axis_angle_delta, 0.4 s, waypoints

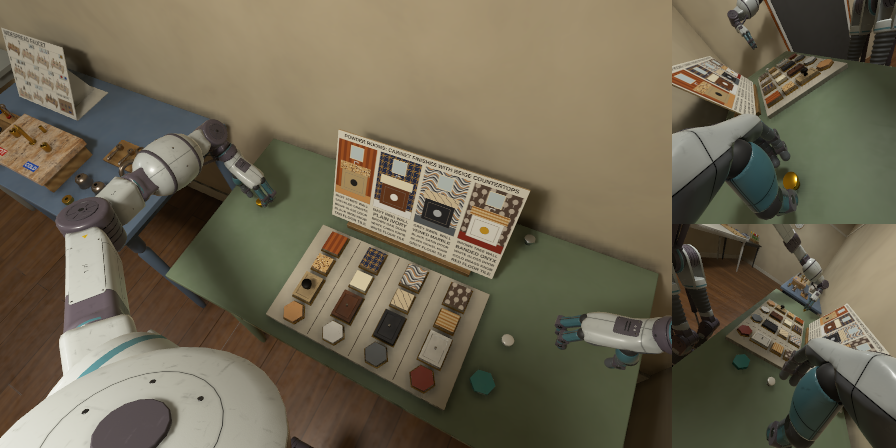R 567 -441 202, -1 -1 -100, 7 100 -1, 70, tips 22 12 153, 34 103 155, 9 103 154. L 668 550 52, 0 -1 -100, 0 100 -1, 47, tips 21 -24 153, 34 -91 155, 9 -91 154. Base. Camera 160 -197 1143, 41 35 -84, 49 -86 -13

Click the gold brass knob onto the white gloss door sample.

right position: 0.0 0.0 0.0; gripper: 7.1; thumb: 0.0 0.0 0.0; index: 0.0 0.1 0.0; middle: 0.0 0.0 0.0
left position: 0.1 0.0 -2.0; rotation: 0.73 -0.68 0.04 0.6; gripper: 4.7; thumb: 0.0 0.0 0.0; index: 0.0 0.0 0.0; middle: 0.0 0.0 0.0
base: 0.0 0.0 0.0
